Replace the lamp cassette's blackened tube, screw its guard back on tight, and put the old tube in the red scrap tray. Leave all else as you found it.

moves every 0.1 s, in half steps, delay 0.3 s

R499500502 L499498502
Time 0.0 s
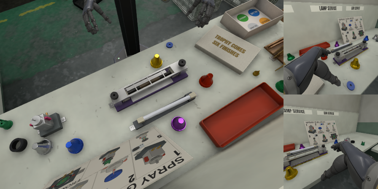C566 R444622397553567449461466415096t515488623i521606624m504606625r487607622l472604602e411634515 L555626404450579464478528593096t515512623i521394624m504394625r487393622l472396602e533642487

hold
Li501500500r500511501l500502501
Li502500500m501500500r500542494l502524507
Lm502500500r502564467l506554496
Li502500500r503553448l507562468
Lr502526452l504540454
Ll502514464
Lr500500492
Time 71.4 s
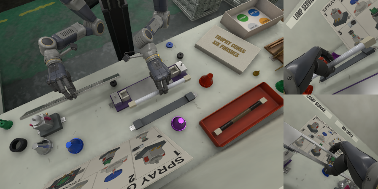C566 R418631310532571437532429437056t515511624i524582626m506582625r489543556l478542551e423643421 L509646320521588456462548579015t515467624i524437625m506437625r491460558l479460552e518644430

L484524530r500499499l500499499
Rt502516498 L495518514
L498508506
hold
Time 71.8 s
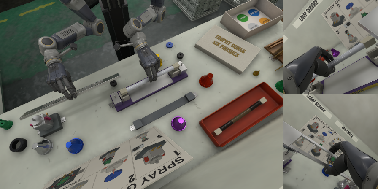C566 R418631310532571437532429437056t515511624i524582626m506582625r489543556l478542551e423643421 L500647335521587456461549578015t515467624i524438625m506437625r490459557l478459552e513645444

hold
hold
L502504501
L502512501502500501500
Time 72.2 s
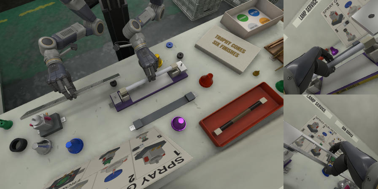C566 R418631310532571437532429437056t516511624i524582626m506582625r489543556l478542551e423643421 L499650337521588457461548578015t515467624i524438625m506437625r490458556l478458551e512644446

L502516501
L502516501
L502512501
L501510503
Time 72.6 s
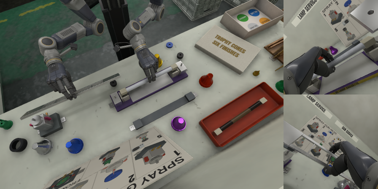C566 R418631310532571437532429437056t516511624i524582626m506582625r489543556l478542551e423643421 L499652336521588457461547579015t515467624i524438625m506437625r490458556l478458551e512644447

L501508503
L501510503
L501510503
L501514503
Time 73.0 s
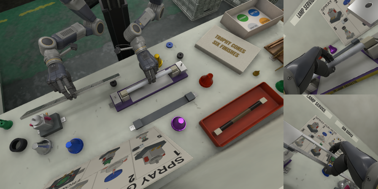C566 R418631310532571437532429437056t516511624i524582626m506582625r489543556l478542551e423643421 L499655336521588457461547579015t515467624i524438625m506437625r490458556l478458551e511644448

L501520503
L501524503
L502526501t501487496i499509498m500509497r500499499
L502526501
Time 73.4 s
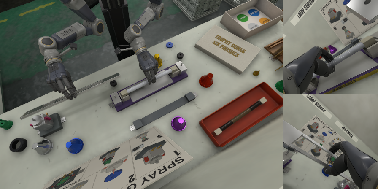C566 R418631310532571437531429437056t516511624i524582626m506582625r489543556l478542551e423643421 L499656336521588456461548578014t515466624i524437625m506436625r490458556l478458551e511644449

Lt500494498i499510497m500509496
Li499508498m500504499
hold
Rt500516498 L498500506
